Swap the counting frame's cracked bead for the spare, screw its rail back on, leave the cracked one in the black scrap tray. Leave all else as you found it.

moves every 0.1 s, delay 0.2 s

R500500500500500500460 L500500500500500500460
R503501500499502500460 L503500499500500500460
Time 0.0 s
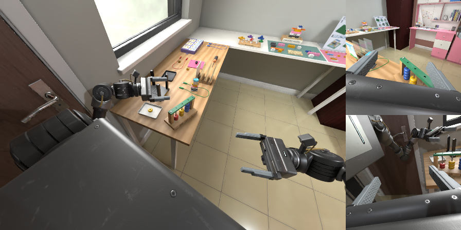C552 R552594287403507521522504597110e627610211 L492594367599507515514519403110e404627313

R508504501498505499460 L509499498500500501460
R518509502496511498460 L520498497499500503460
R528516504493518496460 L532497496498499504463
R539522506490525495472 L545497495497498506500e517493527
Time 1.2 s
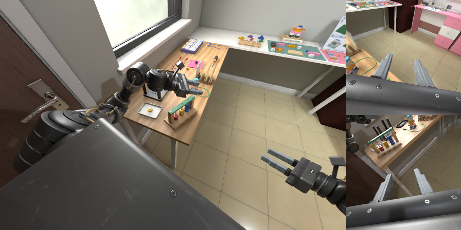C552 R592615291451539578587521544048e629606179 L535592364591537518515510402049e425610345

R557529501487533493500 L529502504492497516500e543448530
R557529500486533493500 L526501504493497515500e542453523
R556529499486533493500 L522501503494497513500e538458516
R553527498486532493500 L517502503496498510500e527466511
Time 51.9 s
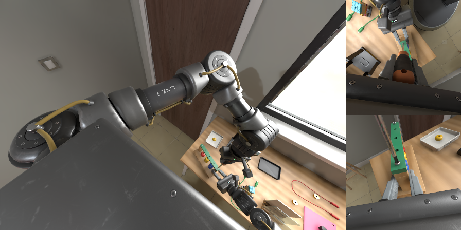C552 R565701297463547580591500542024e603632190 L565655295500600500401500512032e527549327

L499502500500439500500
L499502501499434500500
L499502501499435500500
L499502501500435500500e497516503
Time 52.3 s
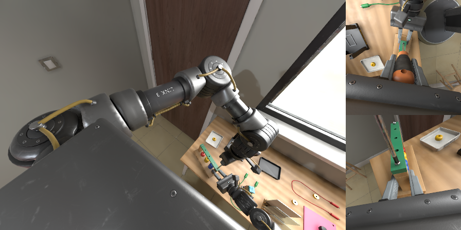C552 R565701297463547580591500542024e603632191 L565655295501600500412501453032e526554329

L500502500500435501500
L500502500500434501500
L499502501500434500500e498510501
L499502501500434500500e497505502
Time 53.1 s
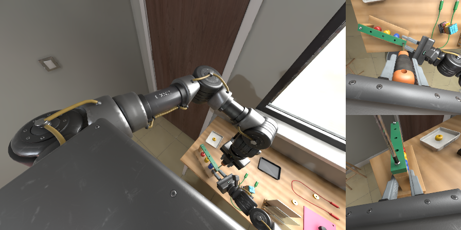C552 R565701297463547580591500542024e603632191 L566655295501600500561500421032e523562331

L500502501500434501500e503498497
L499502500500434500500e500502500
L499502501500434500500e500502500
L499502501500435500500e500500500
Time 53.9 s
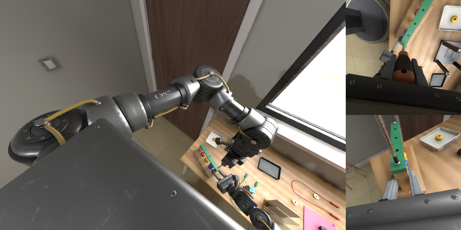C552 R565701297463547580591500542024e603632191 L566655295500600500567500574032e523562331

L499502500501458500500e503497497
hold
hold
hold
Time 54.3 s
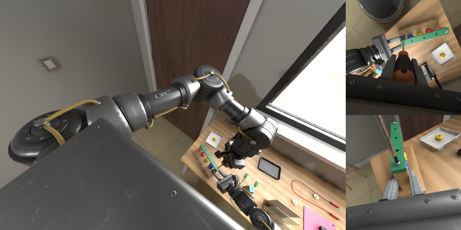C552 R565701297463547580591500542024e603632191 L566655295500600500505500600032e524561331

L499498502500505501500
L499495502500514500500
L499495501500534500500
L499497500500552500500e505484496
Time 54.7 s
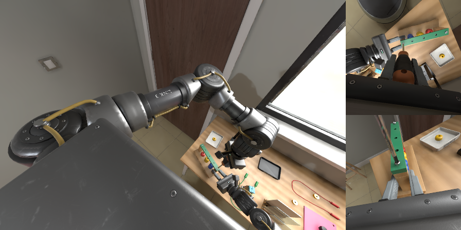C552 R564701297463547580591500542024e603632190 L565654295500600500509500600032e524561331

L500499499500563500500
L500499500500565500500
L500499500500565500500e506480493
L500499500500566500500e505484494
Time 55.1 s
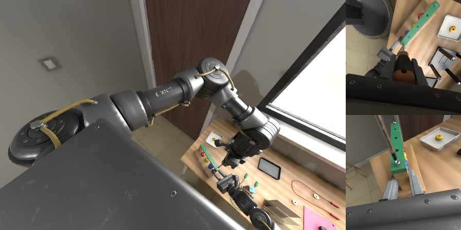C552 R565701297463547580591500542024e603632190 L565654295500600500570500571032e525556330

L500499500500566500500e503490497
L499500500500566500500e500500500
L500499500500566500500
L499500500500565500500e500500501
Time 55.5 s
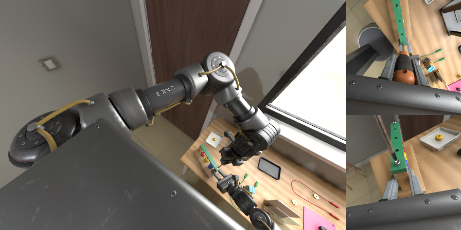C552 R565701297463547580591500542024e603632191 L565653295500600500600500490032e526550328

L499500500500566499500e498503503
L499500499500567499500e498502503
L500500500500566500500e500501501
L500500501500566500500e500499500
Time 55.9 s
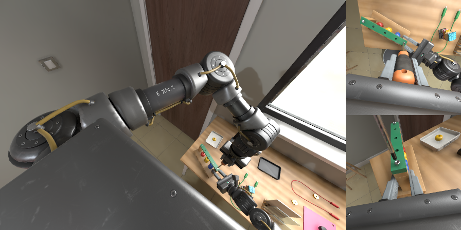C552 R565701297463547580591500542024e603632191 L565654295500600500555500417032e526550328

L500499500500566500500e500498500
L499500500500566500500e500500500
L499500500500566500500e500500500
L500499500500566500500e500500500
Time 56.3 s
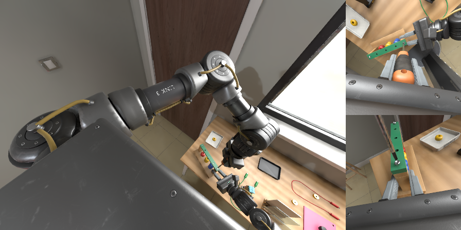C552 R564701297463547580591500542024e603632190 L565653295500600500470500405032e526550328

L500499500500565500500e500499501
L500500500500564500500e500500501
L500500501500555500500
L500501501500543500500e499504502
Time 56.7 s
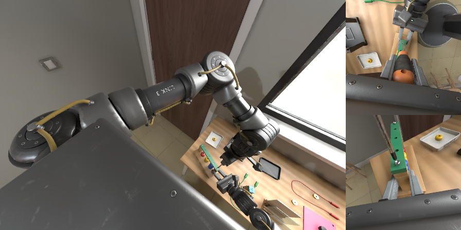C552 R565701297463547580591500542024e603632190 L565654295500600500407500463032e526550328

L500502500500525500500
L499504500
L500503500
L499504500500496500500
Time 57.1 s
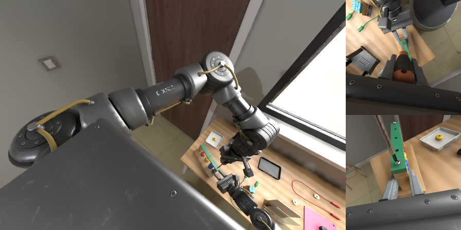C552 R565700297463547580591500542024e603632190 L565654295500600500401500512032e526550328

L499504500501476501500
L499503500500453501500
L499503501500439501500
L499503501500435500500
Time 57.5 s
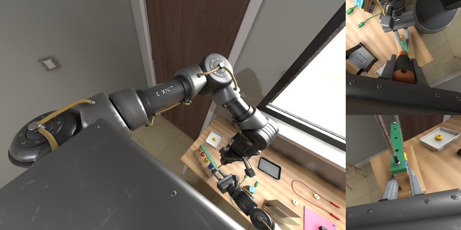C552 R565701297463547580591500542024e603632190 L566654295500600500400500494032e526552329

L499503501500434500500e497516503
L499503501500434500500
L499503501500434500500
L499503500500435501500e499509500
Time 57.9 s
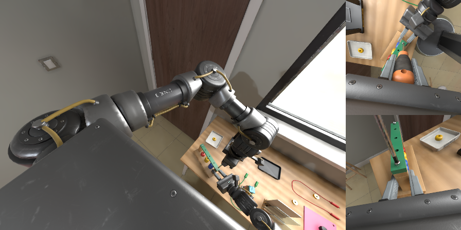C552 R565701297463547580591500542024e603632190 L565654295500600500440500420032e524558331

L500503500500435501500
L500503500500434501500e501500498
L499503500501434500500e501501498
L499503501500434500500e500498500
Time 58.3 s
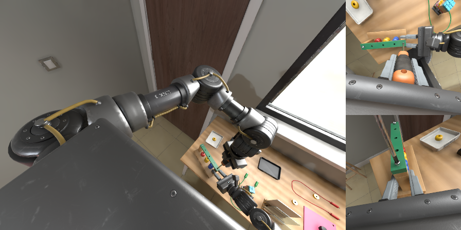C552 R565701297463547580591500542024e603632190 L566655295500600500522500402032e523562331

L499503501500435500500
L500503501500434501500e500501499
L500503501500435501500e503498497
L500503501500434501500e502498498
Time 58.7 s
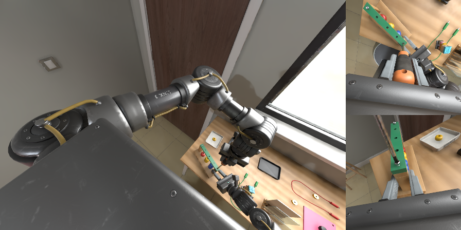C552 R565701297463547580591500542024e603632191 L565655295501600500589499454032e523563332

L499503501501434501500e500502499
L499503501501434501500e501503498
L499503501501434501500e501500498
L499503501501434501500e501503498
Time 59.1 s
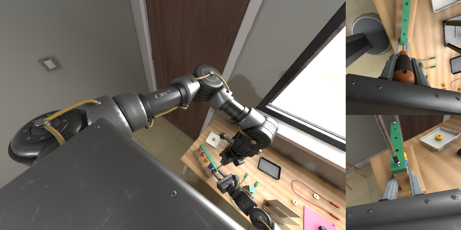C552 R565701297463547580591500542024e603632191 L566655295500600500592500539032e523562331

L499503501501434501500e501501498
L499503501500438501500e499503500
L499503501500459500500
L499503501501481500500
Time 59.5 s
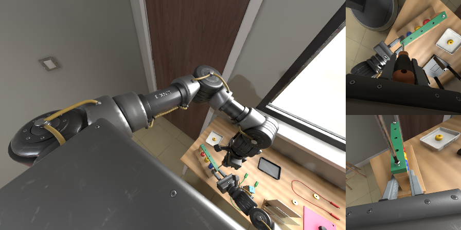C552 R565701297463547580591500542024e603632191 L566655295500600500530500595032e523562331

hold
L499503501
hold
L499501501500503501500
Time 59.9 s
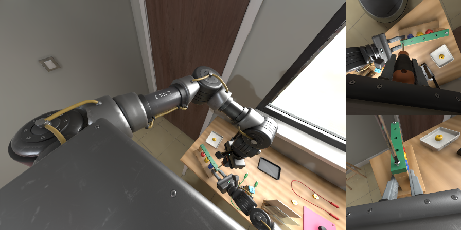C552 R565701297463547580591500542024e603632191 L566655295500600500504500600032e523563331

L499497501500508501500
L499495501501523500500
L499495500501543500500
L499497499500559500500e505480496
L500499499500565500500
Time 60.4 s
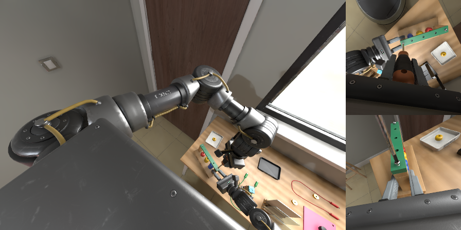C552 R564701297463547580591500542024e603632190 L565654295500600500517500599032e523562331

L500499499500567500500
L500500500500566500500
L500499500500565500500e505482493
L499500500500565500500e504487495
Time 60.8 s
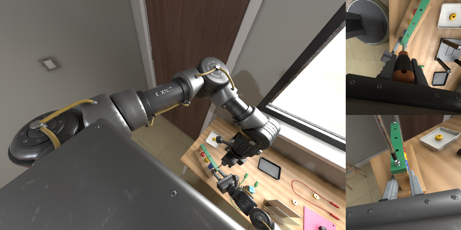C552 R564701297463547580591500542024e603632190 L565653295500600500585500553032e525554330

L499499500500566500500e501495499
L499499500500566500500e500499499
L499501500500566500500e500502501
L500499500500566500500e500500501
